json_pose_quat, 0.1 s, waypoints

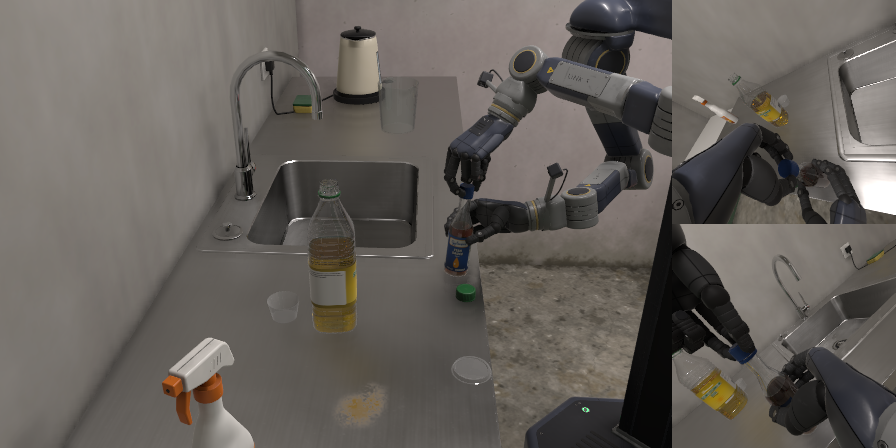R 447 -217 87, 97 -3 -25, -1 -100 6, 37, tips 15 21 124, 21 73 125, 4 74 125, -12 73 121, -27 69 109. L 441 -215 184, 1 0 -100, -97 24 -1, 19, tips 15 -29 124, 24 -63 125, 6 -64 125, -10 -40 64, -21 -40 58. Camera 1326 551 729, -53 -70 -47, -79 62 -4
{"right": {"position": [0.447, -0.217, 0.087], "rotation": [0.029, 0.790, 0.013, 0.612], "gripper": 0.037, "thumb": [0.015, 0.021, 0.124], "index": [0.021, 0.073, 0.125], "middle": [0.004, 0.074, 0.125], "ring": [-0.012, 0.073, 0.121], "little": [-0.027, 0.069, 0.109]}, "left": {"position": [0.441, -0.215, 0.184], "rotation": [0.002, -0.616, 0.788, -0.003], "gripper": 0.019, "thumb": [0.015, -0.029, 0.124], "index": [0.024, -0.063, 0.125], "middle": [0.006, -0.064, 0.125], "ring": [-0.010, -0.040, 0.064], "little": [-0.021, -0.040, 0.058]}}

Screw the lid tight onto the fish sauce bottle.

{"right": {"gripper": 0.023, "thumb": [0.017, 0.062, 0.108], "index": [0.021, 0.052, 0.120], "middle": [0.004, 0.060, 0.122], "ring": [-0.012, 0.068, 0.120]}, "left": {"position": [0.442, -0.215, 0.183], "rotation": [0.002, -0.619, 0.785, 0.003], "gripper": 0.003, "thumb": [0.020, -0.068, 0.105], "index": [0.020, -0.042, 0.117], "middle": [0.005, -0.043, 0.115], "ring": [-0.010, -0.040, 0.061], "little": [-0.021, -0.040, 0.056]}}
